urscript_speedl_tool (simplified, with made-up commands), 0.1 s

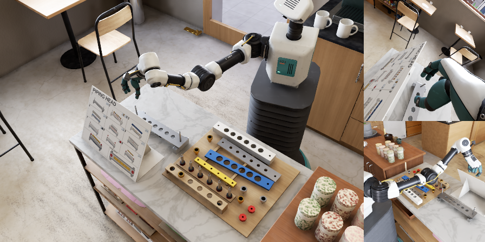R -281 1031 1159, -9 99 -10, -74 0 67, 47, tips 15 16 124, 24 78 125, 6 78 125, -10 40 65, -21 39 59. Base. Camera 2160, -4 73 69, 100 6 0

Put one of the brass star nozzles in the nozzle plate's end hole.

speedl(in_tool([0.038, -0.106, 0.017, -0.03, 0.13, 0.47]), a=5)
rq_move(152)
set_thumb([0.005, 0.094, -0.016])
set_index([-0.005, -0.045, -0.001])
set_middle([0.000, -0.032, -0.008])
set_ring([0.000, 0.000, 0.000])
set_little([0.005, -0.001, -0.012])
set_base([0.000, 0.000, 0.00])
